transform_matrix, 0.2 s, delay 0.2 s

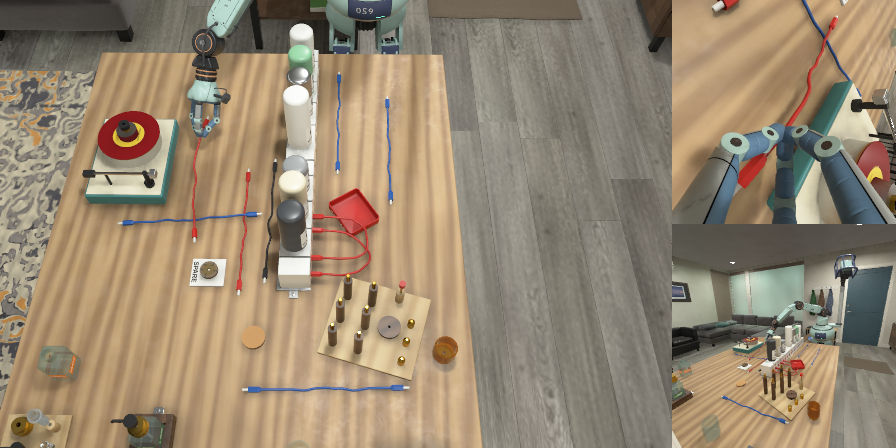R 586 -509 80, 65 -16 -74, 17 -92 35, 0, tips 0 -6 147, 2 3 146, -8 6 147. Base. Camera 1701 -129 1469, -50 0 -87, 1 100 0
matrix: 0.737 0.171 0.654 0.586 0.355 -0.921 -0.160 -0.509 0.575 0.351 -0.739 0.080; gripper: 0.000; thumb: 0.000 -0.006 0.147; index: 0.002 0.003 0.146; middle: -0.008 0.006 0.147
base: 0.000 0.000 0.000

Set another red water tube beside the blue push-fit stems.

matrix: 0.735 0.170 0.657 0.586 0.356 -0.921 -0.159 -0.508 0.578 0.351 -0.737 0.086; gripper: 0.060; thumb: 0.000 0.031 0.114; index: -0.036 -0.021 0.097; middle: 0.035 -0.021 0.097
